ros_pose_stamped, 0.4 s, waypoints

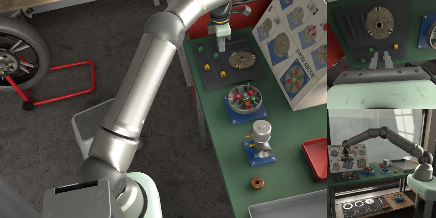R 573 -418 93, 0 0 -100, -100 4 0, 16. Base. Camera -432 -190 1042, 63 2 -78, -14 -98 -14
pose: {position: {x: 0.5733, y: -0.4178, z: 0.0928}, orientation: {x: 0.693, y: -0.721, z: 0.000, w: 0.000}}
gripper: {position: 0.0157}
base: {forward: 0.0000, left: 0.0000, turn_left: 0.000}

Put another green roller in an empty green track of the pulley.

pose: {position: {x: 0.6168, y: -0.4076, z: 0.0666}, orientation: {x: 0.711, y: -0.703, z: 0.000, w: 0.000}}
base: {forward: 0.0000, left: -0.0001, turn_left: 0.000}
